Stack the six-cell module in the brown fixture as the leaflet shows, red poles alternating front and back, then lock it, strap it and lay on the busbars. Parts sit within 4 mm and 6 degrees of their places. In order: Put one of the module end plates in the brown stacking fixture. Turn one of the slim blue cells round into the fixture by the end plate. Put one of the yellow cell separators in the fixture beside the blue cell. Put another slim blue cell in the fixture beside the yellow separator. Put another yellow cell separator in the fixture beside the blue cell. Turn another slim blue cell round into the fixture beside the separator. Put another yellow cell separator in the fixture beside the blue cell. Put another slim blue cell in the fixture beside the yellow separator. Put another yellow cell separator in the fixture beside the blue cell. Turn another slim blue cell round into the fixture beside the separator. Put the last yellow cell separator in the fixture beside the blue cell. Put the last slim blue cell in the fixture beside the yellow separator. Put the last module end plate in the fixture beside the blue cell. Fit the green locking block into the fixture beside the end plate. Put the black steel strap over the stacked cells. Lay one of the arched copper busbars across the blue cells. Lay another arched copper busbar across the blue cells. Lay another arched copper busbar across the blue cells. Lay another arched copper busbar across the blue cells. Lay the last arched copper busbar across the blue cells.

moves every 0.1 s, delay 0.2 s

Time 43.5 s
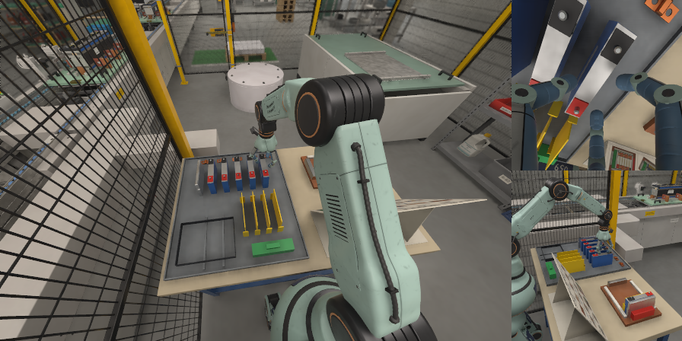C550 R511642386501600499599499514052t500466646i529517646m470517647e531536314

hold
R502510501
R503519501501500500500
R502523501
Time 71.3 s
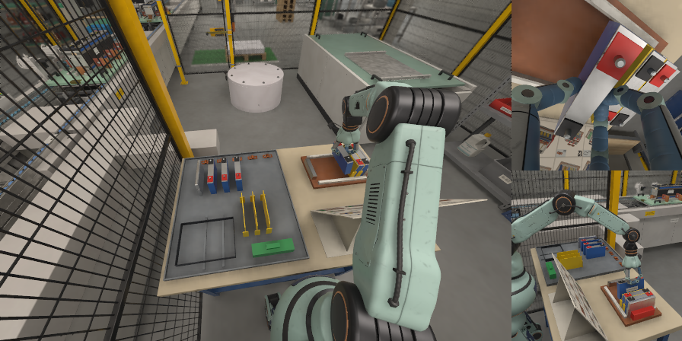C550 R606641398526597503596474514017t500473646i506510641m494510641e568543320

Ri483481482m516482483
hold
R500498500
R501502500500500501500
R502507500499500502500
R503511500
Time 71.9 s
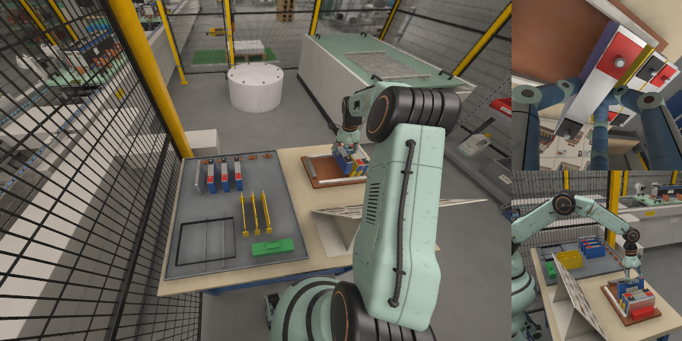C550 R606641398525597503596474514017t500473646i506509641m494509641e568544321

R503512500
R505508501
R507503501
R507500500t500532483m515481484
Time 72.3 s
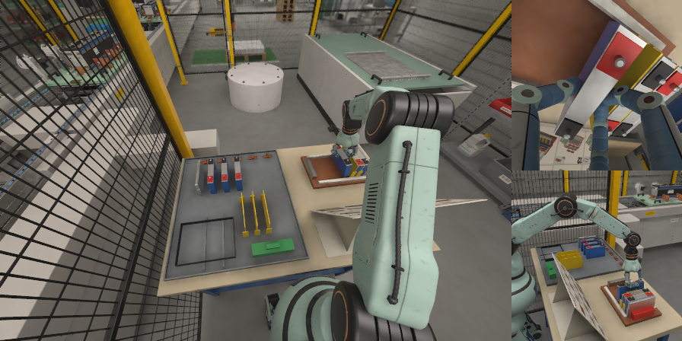C550 R608647398524597502596476514017t500473646i506509641m494509641e570547322

R505499500
R502499500
R501502500t500525488i485488487m513488488
Rt500509497i495494497m504495497
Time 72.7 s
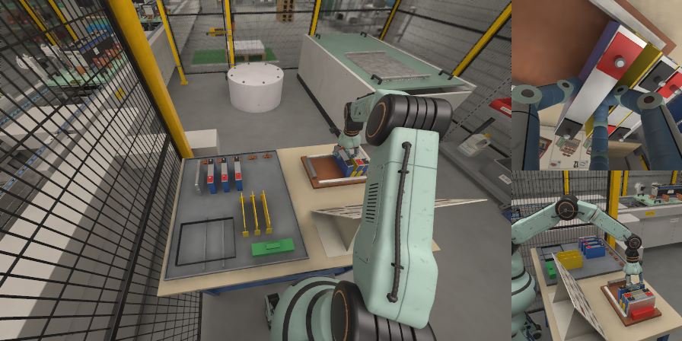C550 R610648398524597502596476514017t500473646i505509641m494509641e571548323

Rt500499500i501500500m499500500
Rt500497500i503501500m498501500
Rt500496500i504502500m497502500
hold
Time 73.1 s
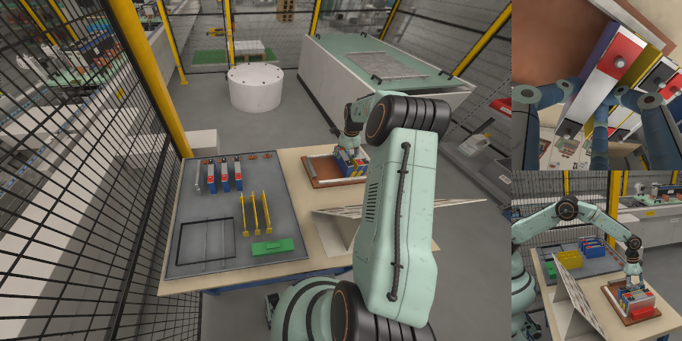C550 R611648399524597502596476514020t500471646i506510641m493510641e572549323

hold
Rt500501500i508503502m492503502
Rt500504500
Ri509502503m491502503
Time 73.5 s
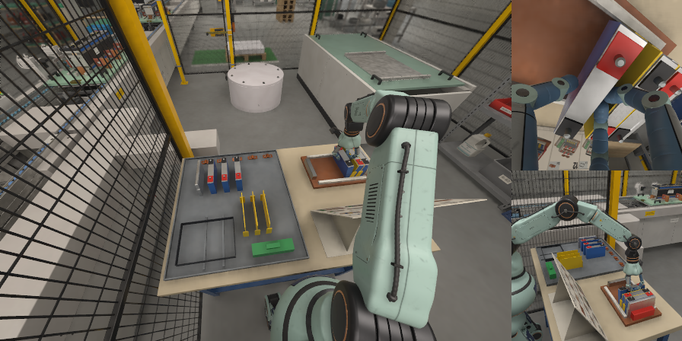C550 R611648399524597502596476514026t500468646i510512641m491512641e572549323

Rt500502500i505501502
hold
Ri502501501
hold
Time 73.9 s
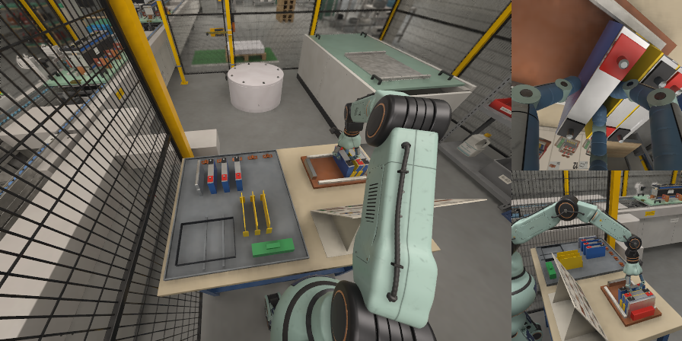C550 R611648398524597502596476514034t500471646i518514644m481514644e572549323

hold
Ri502501500
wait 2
R500498501500500498500
R500495501501500496500
R500493500501500495500
R500493500501500496500
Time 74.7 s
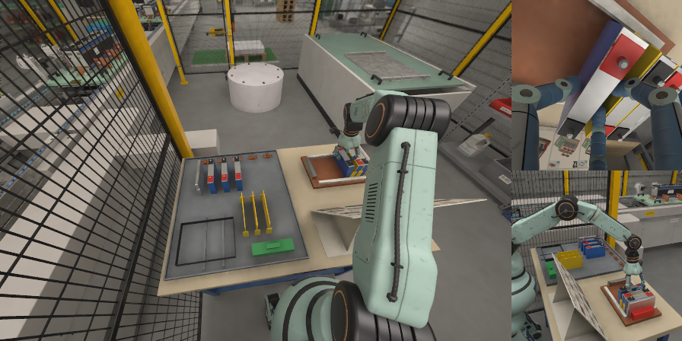C550 R611647399527596503595473514036t500471646i520515644m481514644e571548323

R502494501i499500500
R503494501500500499500
R503492500
R501490500
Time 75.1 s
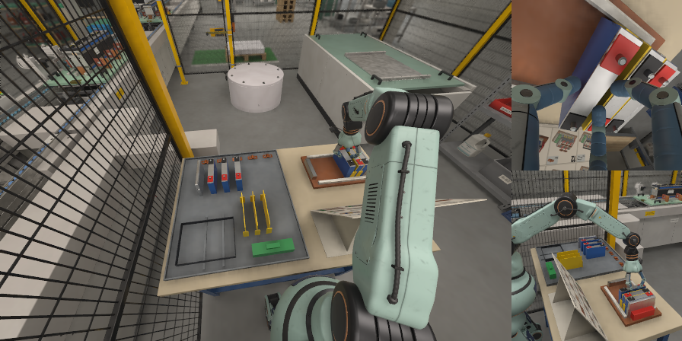C550 R612644399530595503594469513036t500471646i520515644m481515644e570546322

R499486500500500501500i501500500m499500500
R496484499499500502500t500505500i501497502m499497502
R491488495499500502500t500510500i497495502
R484493490i499496502
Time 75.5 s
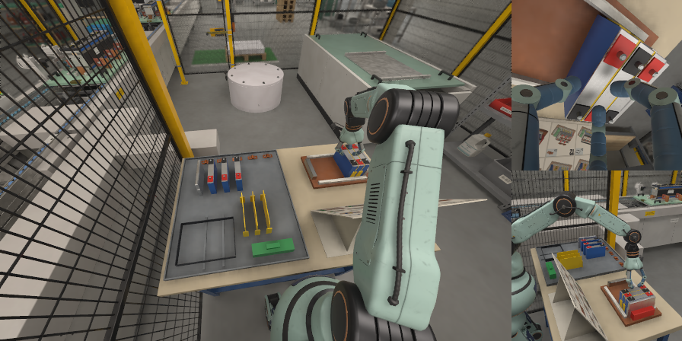C550 R611639399529596503595471514036t500472646i520515645m480514645e569544321

R471494481500500502500t500504501i498497501m503498501
R459493472500500504500t500502500i498498500m504498500
R450493466499500505500i499500500m501500500
R447496463499501505500t500505498i494497497m505497497
